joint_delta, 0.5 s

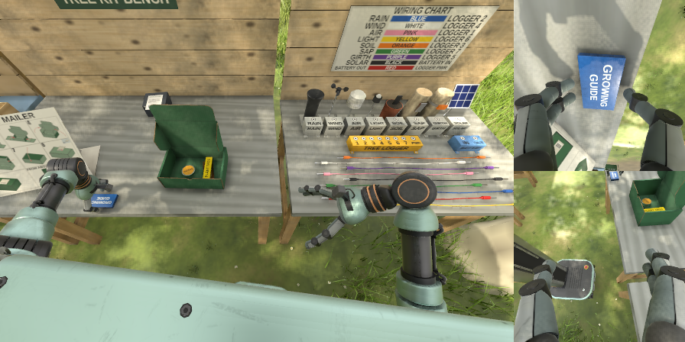R joints -4 15 130 69 -108 32, 338 -101 250, -6 74 -67, 100 8 -1, 126, tips 0 -74 146, 12 74 146, -12 73 147. L joints 8 48 57 37 -70 -14, 402 672 25, 2 23 -97, -99 -11 -5, 70, tips 0 44 145, 12 -43 147, -12 -43 147. Torso joints 812. Base. Head 7 56. Camera 124 10 761, 55 7 -83, 12 -99 0

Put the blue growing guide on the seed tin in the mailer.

R501498499498498500500t500500500i500500500m500500500 L510487478486515492468t500478497i500518498m500518498 B500500500 E499500
